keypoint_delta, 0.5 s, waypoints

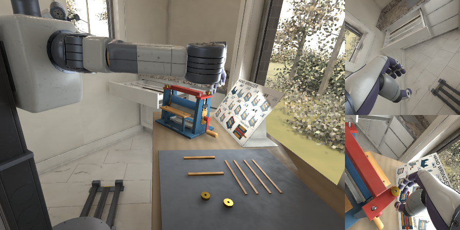R 207 196 890, 0 100 0, 35 0 94, 31, tips 14 24 124, 24 72 126, 6 67 125, -10 41 65, -21 39 59. L -570 38 1177, 0 100 0, -28 0 -96, 42, tips 15 -18 125, 21 -75 125, 4 -76 125, -12 -76 122, -27 -78 109. Base. Camera 1258, 2 35 94, 100 -4 0

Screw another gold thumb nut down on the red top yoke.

R471501523499500495502500503t501500500i500498500m500502501r500500500l500500501 L500500501498501495501501504t500501500i500501501r500500500 B500500500
